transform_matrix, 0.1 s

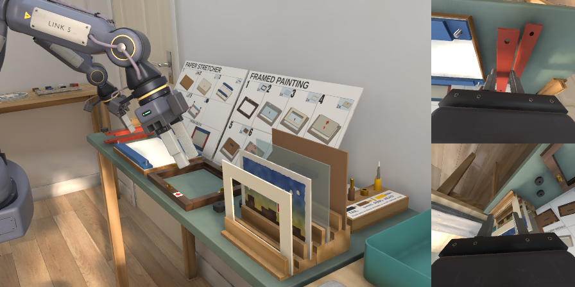R 415 -577 184, 29 -31 -91, 73 69 0, 42. L 550 155 58, 41 0 -91, 1 100 0, 27. Base. Camera 97 -1237 440, 48 82 -31, 86 -51 -5
right matrix: -0.622 0.727 0.291 0.415 0.658 0.687 -0.308 -0.577 -0.423 0.000 -0.906 0.184; gripper: 0.042
left matrix: -0.912 0.010 0.410 0.550 0.010 1.000 -0.001 0.155 -0.410 0.003 -0.912 0.058; gripper: 0.027
base: 0.000 0.000 0.000

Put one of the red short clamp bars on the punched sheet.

right matrix: -0.622 0.727 0.291 0.415 0.658 0.687 -0.309 -0.577 -0.424 -0.001 -0.906 0.184
left matrix: -0.912 0.010 0.410 0.551 0.006 1.000 -0.012 0.145 -0.411 -0.008 -0.912 0.067; gripper: 0.000
